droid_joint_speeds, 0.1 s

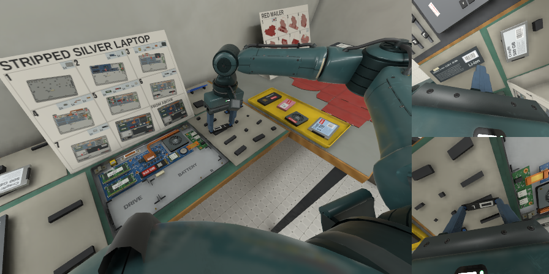R joints 96 46 -99 98 94 -85 -135, 480 -218 35, 0 0 -100, -10 99 0, 71. L joints 112 80 -101 116 -81 99 -76, 368 369 110, -1 0 -100, 92 -38 -1, 0. Torso joints 253. Base. Head -20 46. Camera 105 -27 400, 65 -24 -72, -34 -94 0

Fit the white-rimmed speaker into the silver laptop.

[-0.02, 0.00, -0.01, 0.00, -0.02, 0.02, 0.00, 0.36, 0.00, 0.00, 0.00, 0.00, 0.00, 0.00, 0.00, 1.00, 0.000, 0.000, 0.000, 0.00, 0.00, 0.00]
